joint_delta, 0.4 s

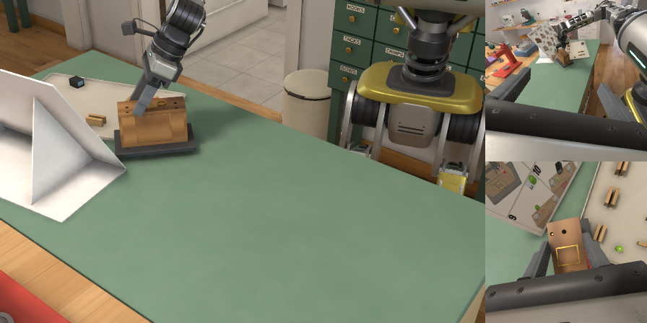R joints 69 94 -77 111 -122 75 83, 390 -538 111, 30 -43 -85, -85 -53 -3, 53. L joints 39 32 12 141 -66 87 -23, 266 109 363, 9 -96 -25, -92 1 -39, 110. Torso joints 428. Base. Camera 1365 30 734, -78 -27 -57, -33 94 0

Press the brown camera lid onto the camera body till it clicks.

R464521461473483418472487 L498499501501499500499500 T498 B500500500
